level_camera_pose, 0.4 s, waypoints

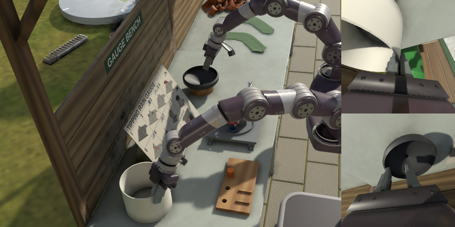R 54 1149 1716, -30 94 14, -43 0 -90, 39. L -175 1157 943, -38 88 -27, 58 0 -81, 8. Base. Camera 1274, -7 64 77, 99 11 0
R514787679470594514457500410039 L456789486462588473558500419008 B500500500

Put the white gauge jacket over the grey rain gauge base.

R513787679470594514457500410039 L457786485462588473559500419000
